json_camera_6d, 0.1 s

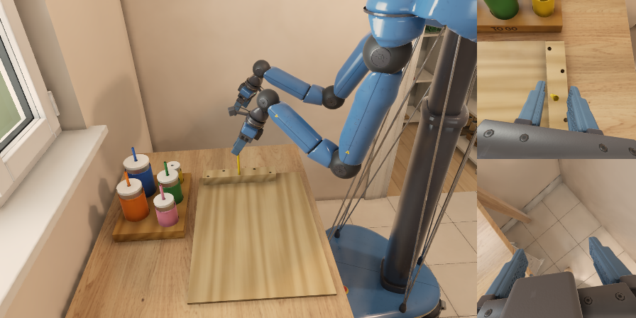R 6 -235 1629, -41 65 64, 47 -45 76, 94. L -6 -40 1285, -46 69 56, 18 -55 82, 34. Base. Camera 1587, -5 -83 -55
{"right": {"position": [0.006, -0.235, 1.629], "rotation": [-0.783, -0.611, 0.118, 0.469, -0.454, 0.757], "gripper": 0.094}, "left": {"position": [-0.006, -0.040, 1.285], "rotation": [-0.869, -0.479, -0.125, 0.184, -0.547, 0.817], "gripper": 0.034}, "base": [0.000, 0.000, 0.000]}

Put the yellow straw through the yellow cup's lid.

{"right": {"position": [0.006, -0.235, 1.629], "rotation": [-0.783, -0.611, 0.118, 0.469, -0.454, 0.757], "gripper": 0.094}, "left": {"position": [-0.006, -0.032, 1.290], "rotation": [-0.867, -0.483, -0.120, 0.191, -0.546, 0.815], "gripper": 0.000}, "base": [0.000, 0.000, 0.000]}
